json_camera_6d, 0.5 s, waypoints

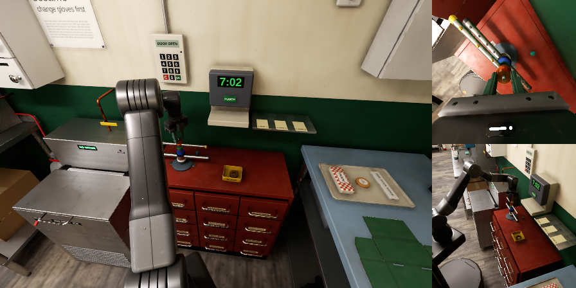R -197 -25 963, 0 79 62, 70 -44 56, 29. Base. Camera 756, 0 -79 -62
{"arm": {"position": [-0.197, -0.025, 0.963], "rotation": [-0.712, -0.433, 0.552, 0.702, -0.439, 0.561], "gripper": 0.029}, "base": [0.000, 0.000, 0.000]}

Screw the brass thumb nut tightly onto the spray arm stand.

{"arm": {"position": [-0.197, -0.025, 0.963], "rotation": [-0.402, -0.563, 0.722, 0.915, -0.247, 0.318], "gripper": 0.042}, "base": [0.000, 0.000, 0.000]}
